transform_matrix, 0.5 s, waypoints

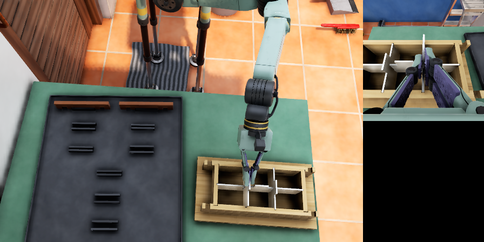R 877 273 143, 78 1 -63, 0 -100 -1, 3. Base. Camera 1089 78 1048, -38 -1 -93, -7 100 2
matrix: 0.631 0.002 0.776 0.877 -0.008 -1.000 0.009 0.273 0.776 -0.012 -0.631 0.143; gripper: 0.003
base: 0.000 0.000 0.000

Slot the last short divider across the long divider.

matrix: 0.631 0.002 0.776 0.877 -0.008 -1.000 0.009 0.273 0.776 -0.012 -0.631 0.133; gripper: 0.000
